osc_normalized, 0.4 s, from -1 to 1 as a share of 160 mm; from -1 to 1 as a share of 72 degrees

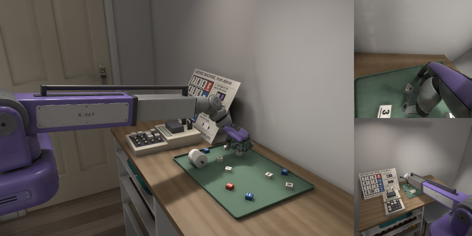R 829 16 21, 8 7 -99, 61 -79 -1, 15, tips 17 24 104, 17 72 106, 6 36 86, -9 31 78, -18 32 70. Base. Camera 163 -818 558, 40 85 -34, 90 -44 -4

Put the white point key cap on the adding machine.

[-0.004, 0.001, -0.019, 0.000, 0.001, 0.006, 0.74, 0.000, 0.016, 0.000, 0.001, -0.024, 0.001, 0.000, 0.000, 0.000, 0.000, 0.000, 0.000, 0.000, 0.000, 0.000, 0.000, 0.000, 0.000]
